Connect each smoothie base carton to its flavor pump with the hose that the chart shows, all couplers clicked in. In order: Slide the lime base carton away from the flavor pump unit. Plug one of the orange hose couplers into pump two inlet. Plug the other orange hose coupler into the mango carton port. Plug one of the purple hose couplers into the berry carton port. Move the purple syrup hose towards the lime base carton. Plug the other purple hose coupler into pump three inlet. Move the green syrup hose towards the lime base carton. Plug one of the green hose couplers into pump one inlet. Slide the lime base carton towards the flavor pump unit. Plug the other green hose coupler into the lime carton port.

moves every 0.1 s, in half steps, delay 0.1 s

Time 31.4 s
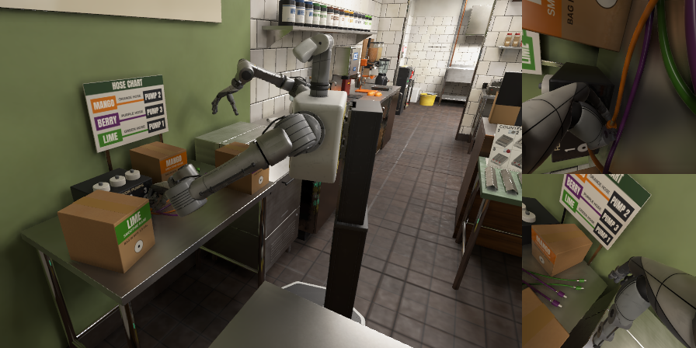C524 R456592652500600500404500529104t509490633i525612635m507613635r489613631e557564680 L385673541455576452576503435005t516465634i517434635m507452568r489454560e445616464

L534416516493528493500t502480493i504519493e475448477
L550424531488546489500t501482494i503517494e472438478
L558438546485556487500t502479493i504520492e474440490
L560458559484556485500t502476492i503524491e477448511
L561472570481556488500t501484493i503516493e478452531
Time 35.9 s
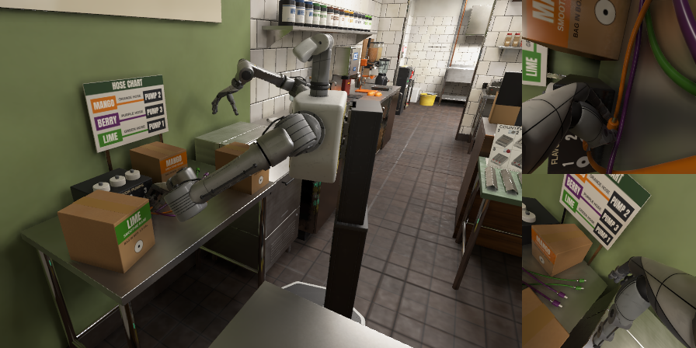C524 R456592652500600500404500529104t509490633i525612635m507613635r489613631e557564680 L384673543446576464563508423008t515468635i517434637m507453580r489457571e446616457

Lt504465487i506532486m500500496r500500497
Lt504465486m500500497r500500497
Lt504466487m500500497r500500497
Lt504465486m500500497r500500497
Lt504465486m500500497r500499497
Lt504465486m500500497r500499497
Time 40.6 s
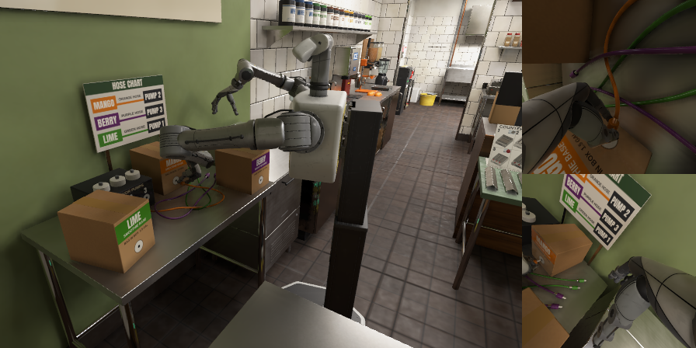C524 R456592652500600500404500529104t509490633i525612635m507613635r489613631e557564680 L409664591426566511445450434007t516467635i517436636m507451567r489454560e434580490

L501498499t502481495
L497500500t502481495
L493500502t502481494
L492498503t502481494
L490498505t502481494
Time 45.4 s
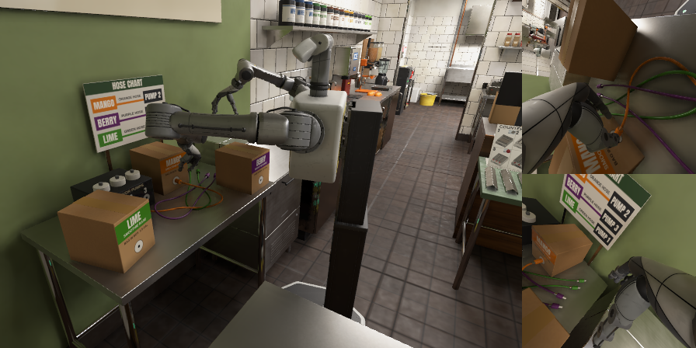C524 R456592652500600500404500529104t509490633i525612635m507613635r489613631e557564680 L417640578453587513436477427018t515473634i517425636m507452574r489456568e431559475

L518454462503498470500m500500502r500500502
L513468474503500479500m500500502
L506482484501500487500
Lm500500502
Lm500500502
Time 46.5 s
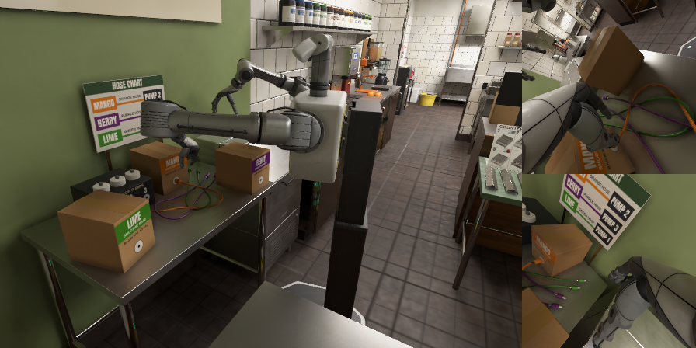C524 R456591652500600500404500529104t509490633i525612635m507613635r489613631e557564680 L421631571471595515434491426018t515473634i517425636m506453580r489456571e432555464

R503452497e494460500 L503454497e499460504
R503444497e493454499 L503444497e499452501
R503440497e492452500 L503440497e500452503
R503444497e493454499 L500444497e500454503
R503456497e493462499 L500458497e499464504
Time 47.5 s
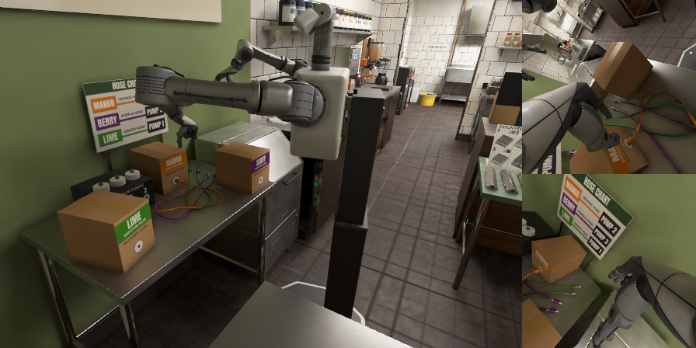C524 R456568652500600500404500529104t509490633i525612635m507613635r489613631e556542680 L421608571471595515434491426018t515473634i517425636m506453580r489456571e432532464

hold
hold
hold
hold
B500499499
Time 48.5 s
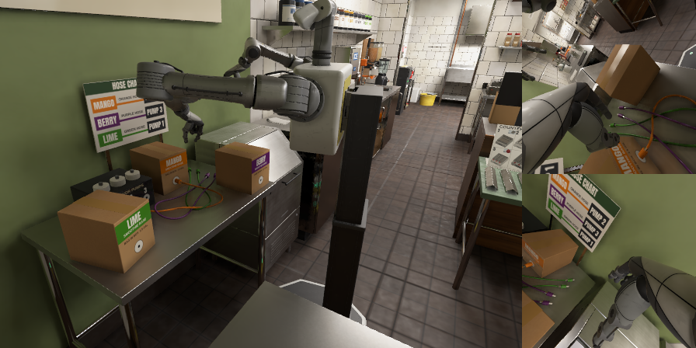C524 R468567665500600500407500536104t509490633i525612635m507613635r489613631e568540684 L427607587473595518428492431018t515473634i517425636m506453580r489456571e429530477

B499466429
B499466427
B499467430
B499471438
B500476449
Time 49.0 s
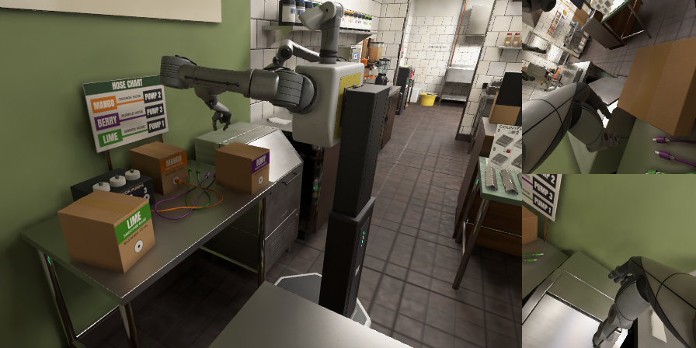C524 R514567702500600500419500558104t509490633i525612635m507613635r489613631e614540694 L455607636478595523413491451018t515473634i517425636m506453580r489456571e429530527

B500484464
B500491481
hold
hold
hold
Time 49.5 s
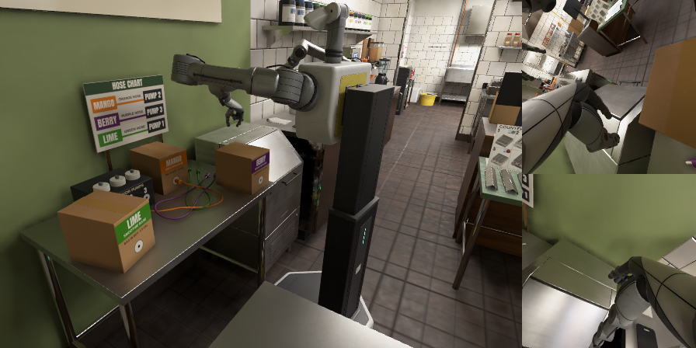C524 R531567710500600500424500565104t509490633i525612635m507613635r489613631e634540695 L466607650480595525409491459018t515473634i517425636m506453580r489456571e433530548

hold
hold
L484524497497502497500
L458552490493506493500
R495496493 L435578485488510489500
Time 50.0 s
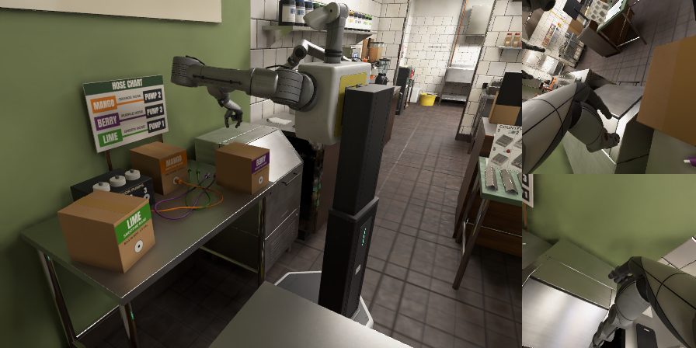C524 R532567711500600500424500565104t509490633i525612635m507613635r489613631e635540695 L464610650481595523409492460018t515473634i517425636m506453580r489456571e433531549

L428590484487512488500
R498498496 L430602483487512488500e516586527
L441604479487512491500e522582536
L453604474485512492500e529580539
L463606467487514494500e534580541
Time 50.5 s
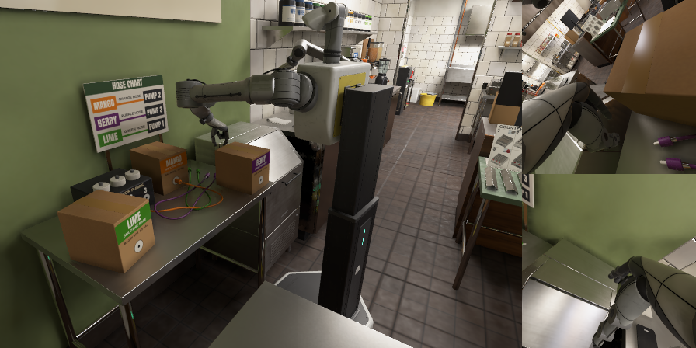C524 R531567710500600500424500565104t509490633i525612635m507613635r489613631e634540695 L448635646493599514404498471018t515473634i517425636m506453580r489456571e435552553

L472600465488514495500e536570540
L481586467490512496500e536560540
L489564474491508498500
L492548479493506499500
L495526488
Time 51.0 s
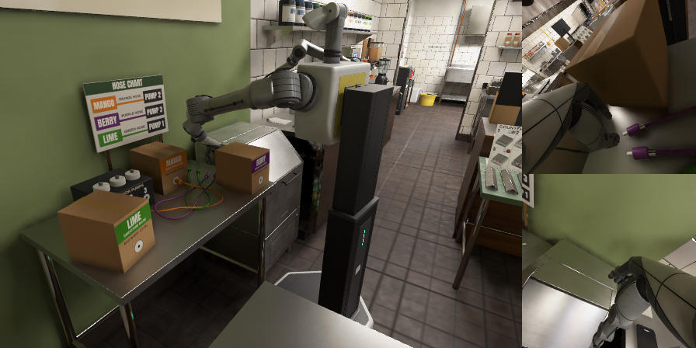C524 R531567710500600500424500565104t509490633i525612635m507613635r489613631e634540695 L442658638500600505402501481018t515473634i517425636m506453580r489456571e442569560

hold
L501498496
L501498496
hold
hold
hold
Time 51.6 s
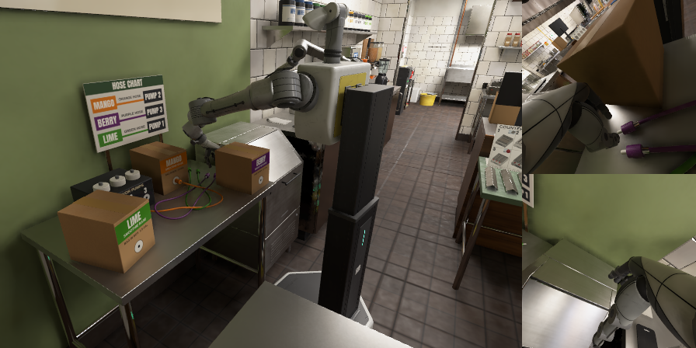C524 R531567710500600500424500565104t509490633i525612635m507613635r489613631e634540695 L442661637500600503402500481018t515473634i517425636m506453580r489456571e444571562

hold
hold
L503496497
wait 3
L503516487497504500500
L507534477494508500500
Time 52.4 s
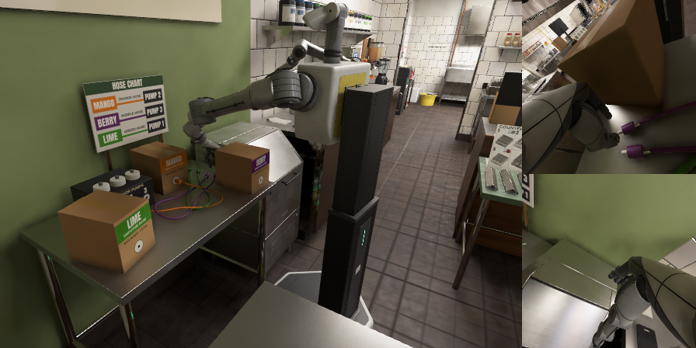C524 R531567710500600500424500565104t509490633i525612635m507613635r489613631e634540695 L442660638499600503402500482018t515473634i517425636m506453580r489456571e444571562

L510546477494508500500
L505544483497506500500
L505538486
L502526491
L502514494
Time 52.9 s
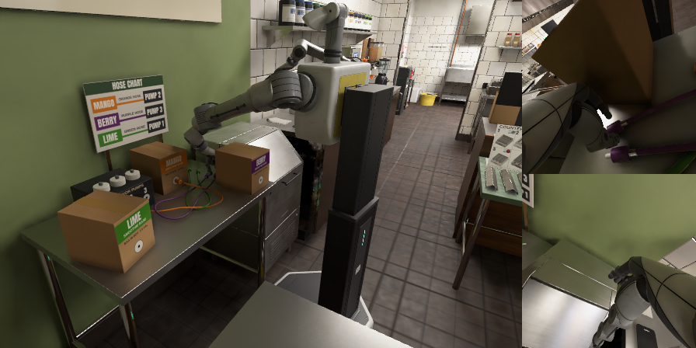C524 R531567710500600500424500565104t509490633i525612635m507613635r489613631e634540695 L443670634500600500401500487018t515473634i517425636m506453580r489456571e449578565

hold
hold
L501496496t500498500i499502500
Lt501494500i500506500
hold
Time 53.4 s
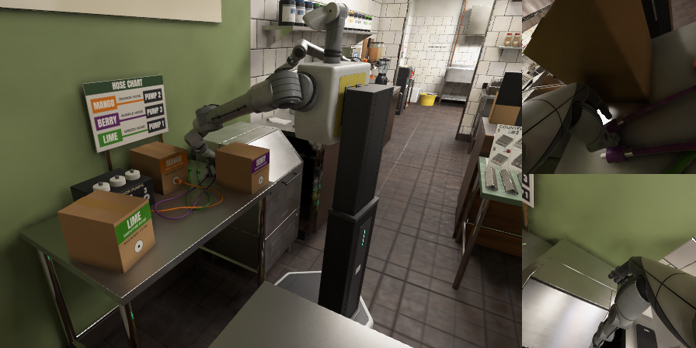C524 R531567710500600500424500565104t509490633i525612635m507613635r489613631e634540695 L443673633500600500401500487016t515472634i516426636m506453580r489456571e450579566

Lt501495500i500506500
Lt501495500i500506500
Lt501496500i500506500
Lt500496499i500506498
Lt501485495i502517494m500500498r500500498
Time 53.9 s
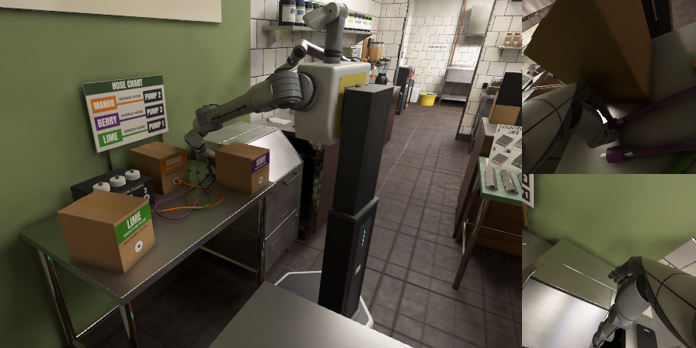C524 R531567710500600500424500565104t509490633i525612635m507613635r489613631e634540695 L443673633500600500401500487007t516467635i517433637m506453580r489456571e450579565

Lt503474490i505526489m501500496r500500497
Lt503470487i505528487r500500497
Lt503470488i503529487m500500497r500500497
Lt503472488i498530486m500500497r500500497
Lt503472488i501530486m500500497r500500497
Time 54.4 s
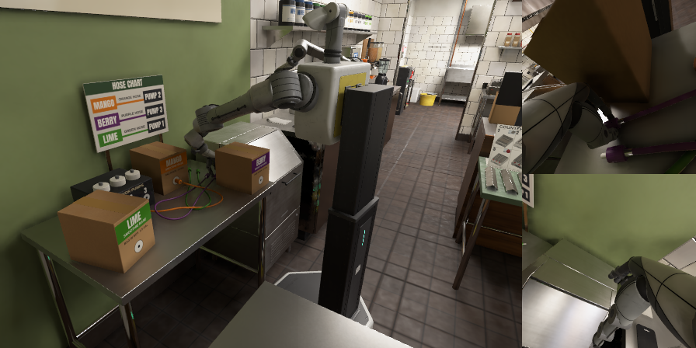C524 R531567710500600500424500565104t509490633i525612635m507613635r489613631e634540695 L443673633500600500401500487004t516465634i520434636m507453576r489456567e450579565

Lt504471488m500500497r500499497
Lt504471489i504529487m500500497r500499497
L501494496t504471489m500500497r500499497
L501482496t504471489m500500497r500499497e498486506
L501462496t504471488m500499497e483474495
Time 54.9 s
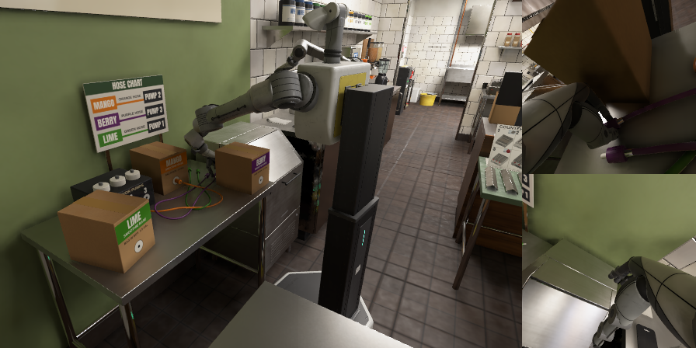C524 R531567710500600500424500565104t509490633i525612635m507613635r489613631e634540695 L443672633500600500401500487005t516465634i517435635m507453571r489455562e450579565

L495436490t504471488r500499499e468460479
L485418481499502501500t504471488m500499498r500499499e461452465
L460414454t504471488m500499499e454446456
L441422428499504501500t504471488e454446438
L442434400499504501500t504471488e451450416
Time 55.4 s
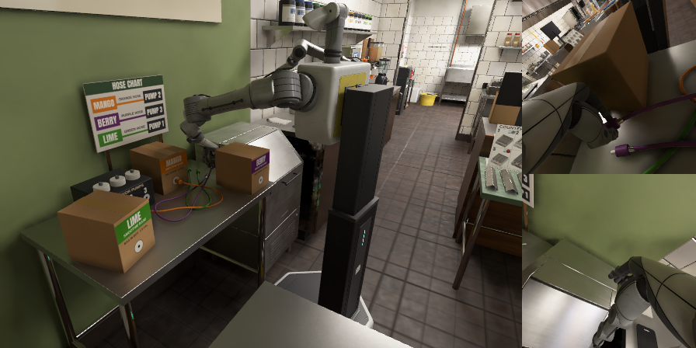C524 R531567710500600500424500565104t509490633i525612635m507613635r489613631e634540695 L437655627498600500401498488006t516465634i517435635m507451568r489454560e440567557

L458444385499506501500t504471488e456454396
L485464372499506501500t504471488e462462386
L512484369500508500500t504471488e473470383
L544504376499510499500t504471488e484482395
L567522388498510496500t504471488e493494411
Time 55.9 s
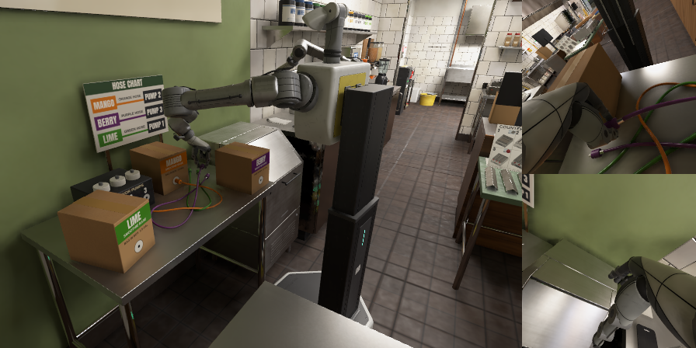C524 R531567710500600500424500565104t509490633i525612635m507613635r489613631e635540695 L432646598495600500400495494006t516465634i517435635m507451568r489454560e429555528

L589538406498508496500t504471488e500508428
L602546422498508496500t504471488e504518447
L609552434498510496500t504471488e505524467
L610552443500508494500t504471488e506528478
L602548452501508496500t504471488
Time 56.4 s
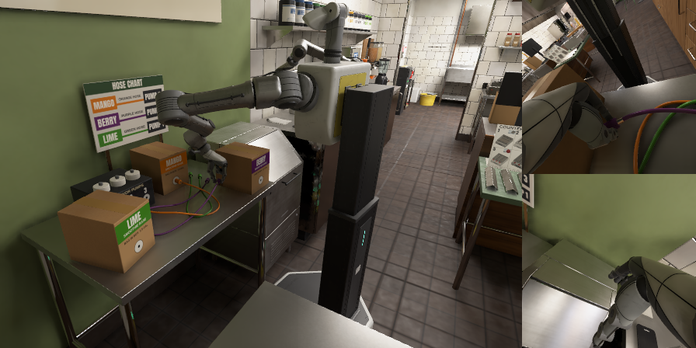C524 R531567710500600500424500565104t509490633i525612635m507613635r489613631e634540695 L457657577498600500400498502006t516465634i517435635m507451568r489454560e428556510

L593542459500506497500t504471488
L573534469500504497500t504471488
L552524477500504497500t504471488
L529512486t504471488
L512504492t504471488
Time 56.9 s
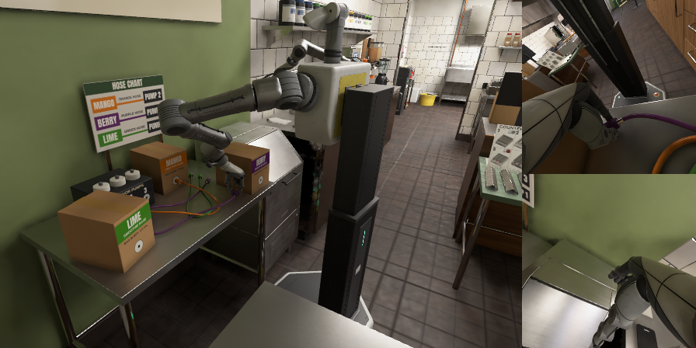C524 R531567710500600500424500565104t509490633i525612635m507613635r489613631e634540695 L476666569500600499400500506006t516465634i517435635m507451568r489454560e430564507

Lt504471488
Lt504471488
Lt504471488
Lt503471488
Lt503471488
Lt503471488
Lt503471488
Lt503471488
L501500499t503471488
Lt503471488
L501500499t503471488
Lt503471488
Lt503471488
Lt503471488
L501494499500506500500t503471488
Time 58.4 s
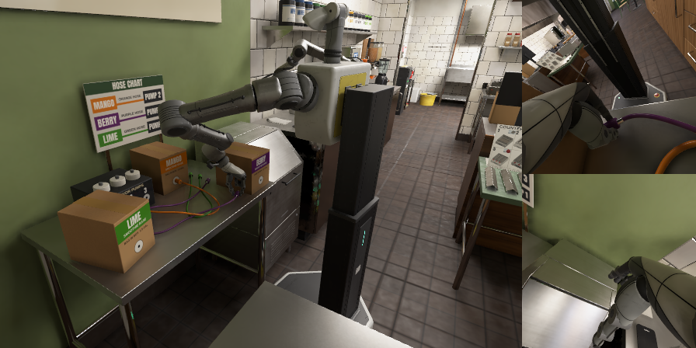C524 R531567710500600500424500565104t509490633i525612635m507613635r489613631e634540695 L476667569500600499400500506006t516465634i517435635m507451568r489454560e430565507

L500482500500518500500t503471488
L501478501500532500500t503471488
L503480503500542500500t503471488e494486546
L503494503500546500500t503471488
L500510503500546500500t503471488
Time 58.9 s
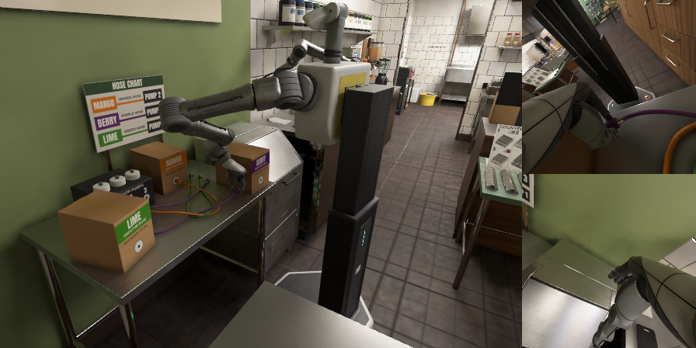C524 R531567710500600500424500565104t509490633i525612635m507613635r489613631e634540695 L476663569500600500405500530006t516465634i517435635m507451568r489454560e429563513

L501526501500540500500t503471488
L500532500500530500500t503471488
L503534497500518500500t503471488
L503534497t503471488
L500524497t501485495i503515495
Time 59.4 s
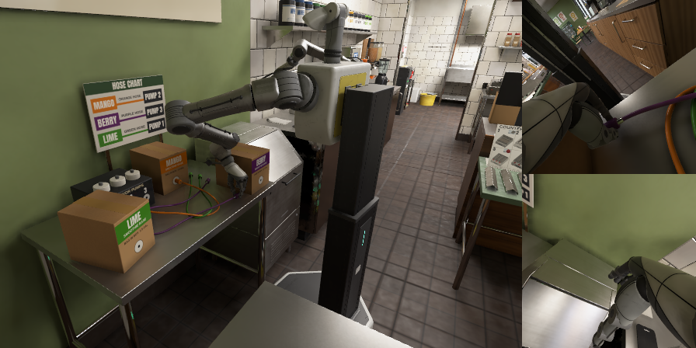C524 R531567710500600500424500565104t509490633i525612635m507613635r489613631e634540695 L477670570501600500416501555006t516465634i517435635m507451568r489454560e431567522

L500512497t500499500i500501500
Lt500501500i500499500
hold
Lt500500499i500500499
Lt500501500i500499500
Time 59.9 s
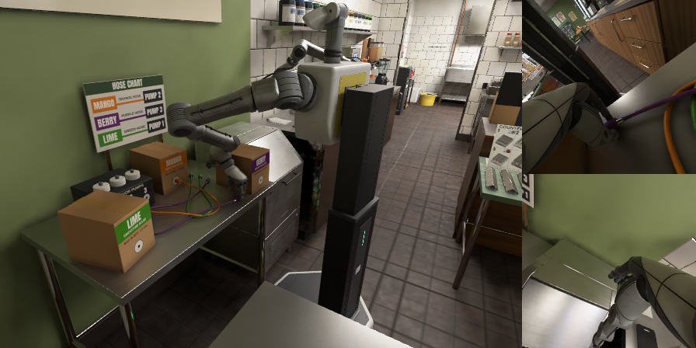C524 R531567710500600500424500565104t509490633i525612635m507613635r489613631e634540695 L477673570500600500416500555009t516467634i517432636m507451568r489454560e432570523

Lt499503500i499497500
Li499497500
L500498497505502497500m500500502r500501502
L498498496516502491500t500500499m500499504r500501505
L497500492525500484500t500499500m500501506r500503507
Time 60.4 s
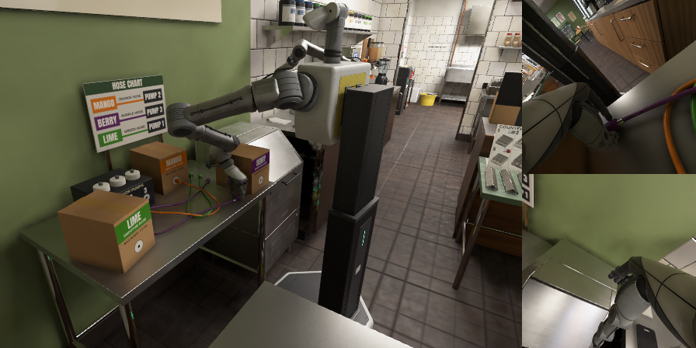C524 R531567710500600500424500565104t509490633i525612635m507613635r489613631e634540695 L477673570501600501417500555013t515470634i516429636m507451568r489454560e431570523

L497502489530498481500i500501500m500502508r500502507
L495502490533500478500r500501506e501498439
L495502490533500478500m499499504
L495502493533500478500m499500502
L498502493533500478500m500500502r500500501
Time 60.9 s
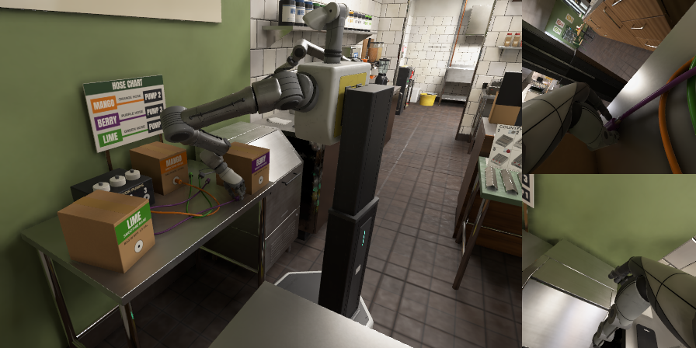C524 R531567710500600500424500565104t509490633i525612635m507613635r489613631e634540695 L476673569519594528416500555012t515469634i516429636m507453577r489456570e432570508

L497502492531500480500m500500502
L497504492530500481500m500500502
L498502493526500483500
L500502494520500486500
L498500496512500492500t500497500i500504500
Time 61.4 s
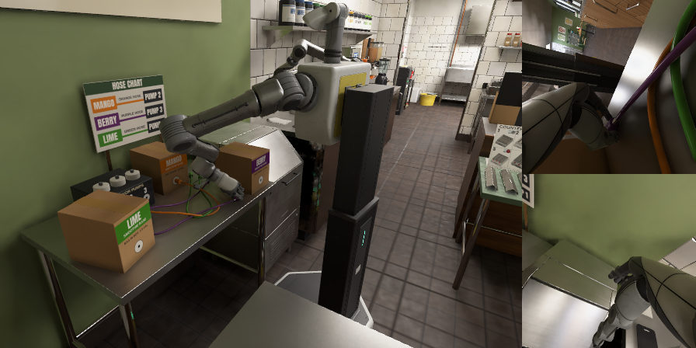C524 R531567710500600500424500565104t509490633i525612635m507613635r489613631e634540695 L476673569534579551417500555012t515469634i516429636m507453580r489456571e435574495

L500500497505500497500t501495500i501506500
Li501506500
Lt500499500i500502500
Lt501489497i502512496m500500499r500500499
Lt502478492i504523491m500500496r500500497
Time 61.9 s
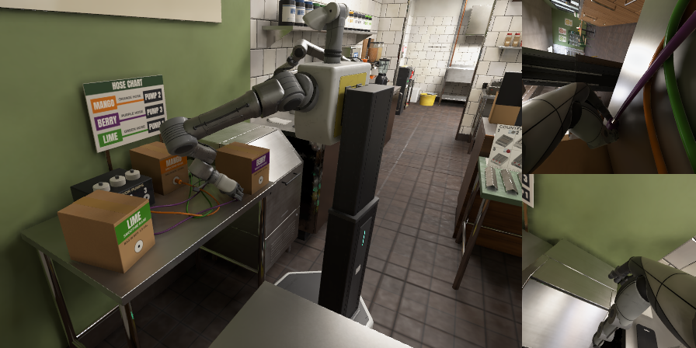C524 R531567710500600500424500565104t509490633i525612635m507613635r489613631e634540695 L476673569536576554417500555008t516467635i517433636m507453580r489456571e436576493

Lt503470488i505529487
Lt503471488m500500497r500500497
Lt503471489i504529487m500500497r500500497
Lt503472489m500500497r500500497
Lt503472489m500500497r500500497
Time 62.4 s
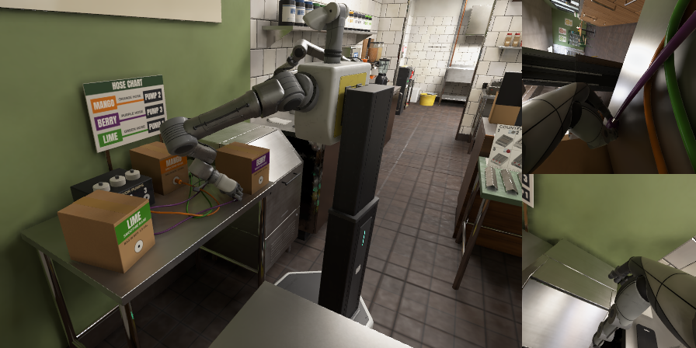C524 R531567710500600500424500565104t509490633i525612635m507613635r489613631e634540695 L476673569536576554417500555005t516465634i518434636m507453576r489456567e436576493

Lt503471489m500500497r500499497
Lt503471488m500500497r500499497
L501492499t503471488m500500497r500499497
L501476499t504471488m500500497r500499498e493482502
L514456496500494503500t504472489m500499497r500499498
L535436491499482507500t504472489r500498499
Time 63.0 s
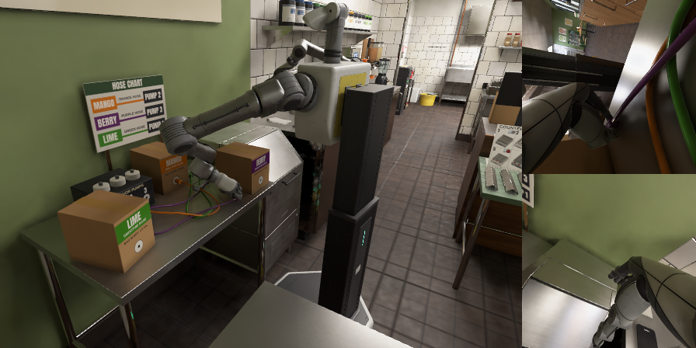C524 R531567710500600500424500565104t509490633i525612635m507613635r489613631e634540695 L476671569536577554416500555005t516465634i518434636m507453570r489455561e435574493

L553438486498472514500t504472489m500499499
L563452486497468519500t504472489
L569466489496466520500t504472489
L578474500497460516500t504472489e523524456
L592480514500454508500t504472489e553586437
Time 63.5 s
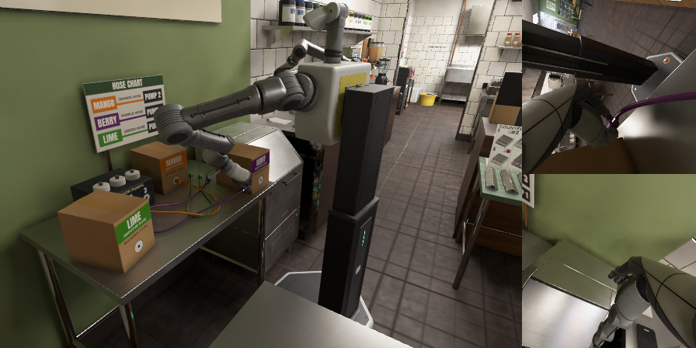C524 R531567710500600500424500565104t509490633i525612635m507613635r489613631e634540695 L487659567512582556407490535005t516465634i518434636m507451568r489453560e435563483

L598486528507448504500t504472488e578630433
L594498541515442498500t504471488e605654436
L587510556522440493500t504471488e640670442
L572524567521440495500t504472489e676678456
L558528573518438500500t504472489e704670478
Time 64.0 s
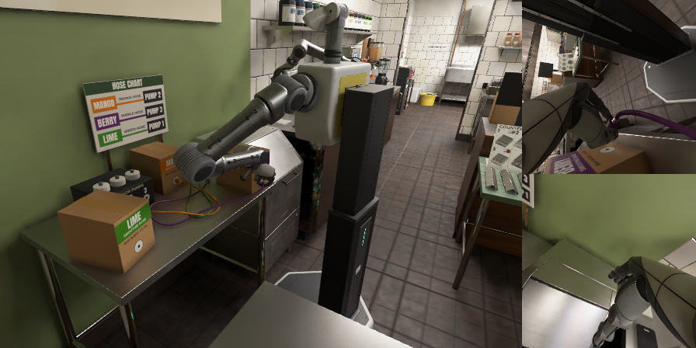C524 R531567710500600500424500565104t509490633i525612635m507613635r489613631e634540695 L509657576485579560401489491005t516465634i518434636m507451568r489453560e456594469

L545528575510436506500t504472488e720654506
L538520569502436510500t504471488e726628535
L533508559492436512500
L530496545485440511500
L526486534482446508500
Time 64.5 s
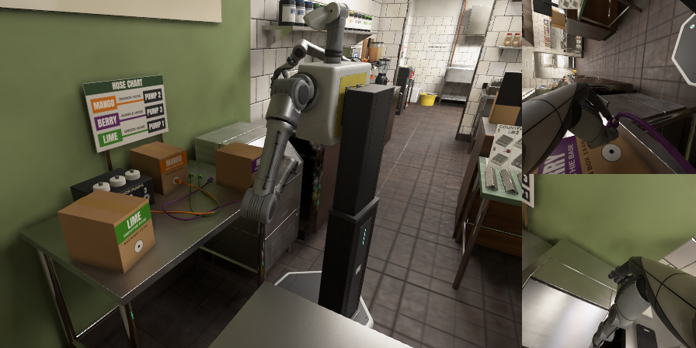C524 R531567710500600500424500565104t509490633i525612635m507613635r489613631e634540695 L518662593453574547420487441005t516465634i518434636m507451568r489453560e507630473

L518482524483454507500
L514484515486464504500
L510490509490474502500
L506496502493486502500
hold
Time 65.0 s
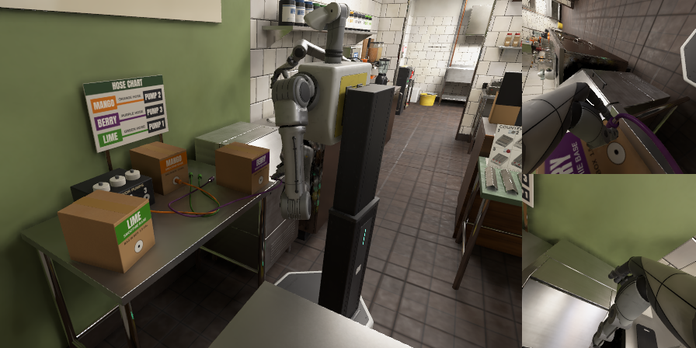C524 R531567710500600500424500565104t509490633i525612635m507613635r489613631e634540695 L522659599438576518447475419005t516465634i518434636m507451568r489453560e536637490

hold
hold
hold
L482510490500492497500e488500495
L463520481498488496500e458500490
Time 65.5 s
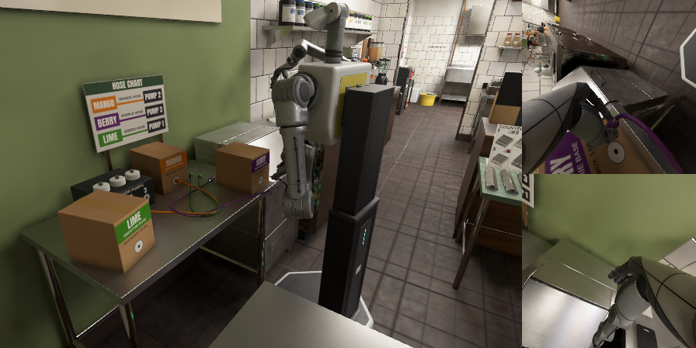C524 R531567710500600500424500565104t509490633i525612635m507613635r489613631e634540695 L522659599437576515449474418005t516465634i518434636m507451568r489453560e538637491

L454522480497488495500e453502490
L460514488498490496500e469502499
L472506499500494497500e483502507
L482502505e488502511
L486500506
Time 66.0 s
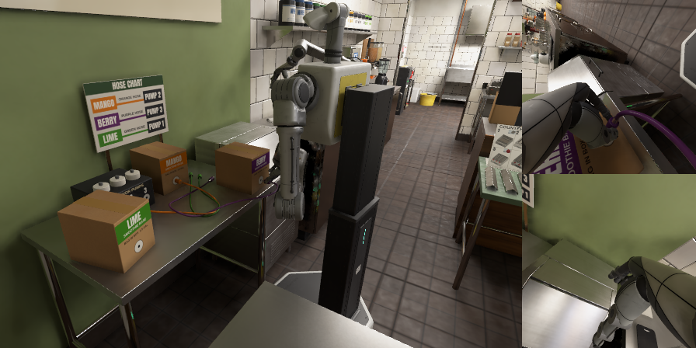C524 R531567710500600500424500565104t509490633i525612635m507613635r489613631e634540695 L513663596439579509455474415005t516465634i518434636m507451568r489453560e530637489

L488498505
L490498502
L490498502
hold
hold
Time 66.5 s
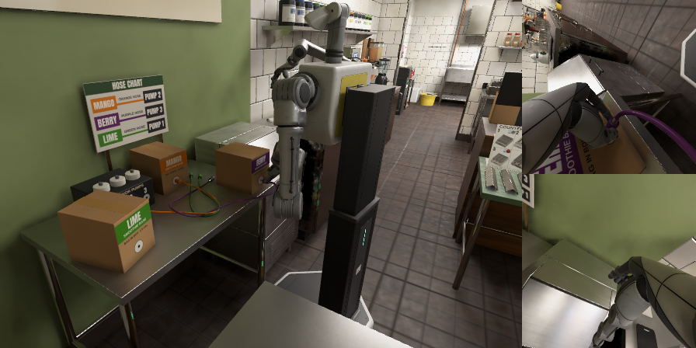C524 R531567710500600500424500565104t509490633i525612635m507613635r489613631e634540695 L511663597439579508455474415005t516465634i518434636m507451568r489453560e528637491

L497498500
L500500497
L501504499
L503508500
L501506499
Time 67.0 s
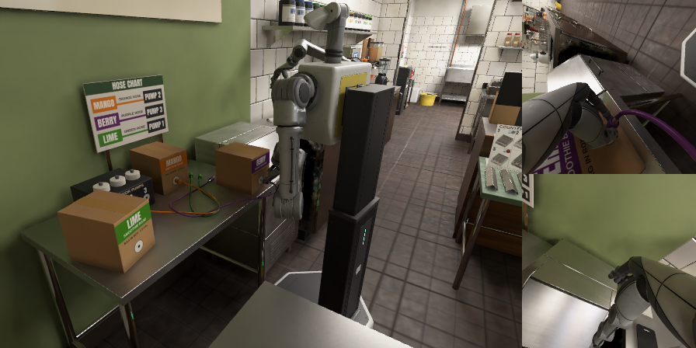C524 R531567710500600500424500565104t509490633i525612635m507613635r489613631e633540695 L512664597439579508455474415005t516465634i518434636m507451568r489453560e528637490

L497504495
L494498492
L494494492
L495492493
L498490496
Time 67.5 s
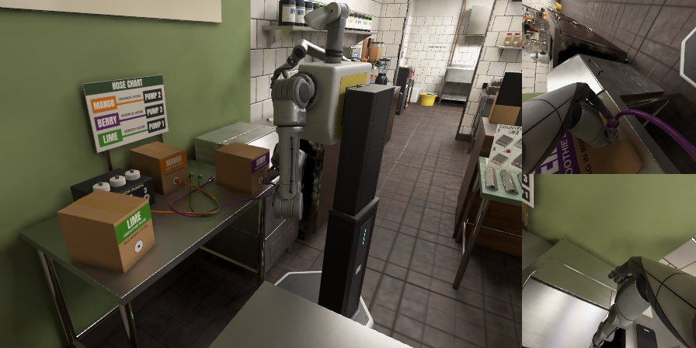C524 R531567710500600500424500565104t509490633i525612635m507613635r489613631e634540695 L511664596439579509455474415005t516465634i518434636m507451568r489453560e528637489

L500490500
L501490501
L502494504t507471488
L503498505t507471488
L504502504t507471488
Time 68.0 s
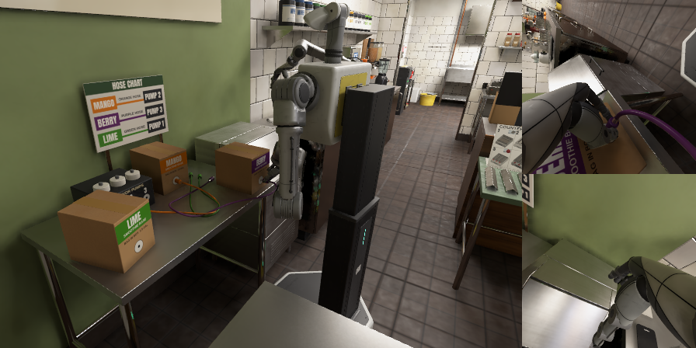C524 R531567710500600500424500565104t509490633i525612635m507613635r489613631e634540695 L511662597439579509455474415005t516465634i518434636m507451568r489453560e528637490

L506504502t507471488
L504506501t507471488
L503508500t508471488
L500508497t508471488
L497506495t508471488
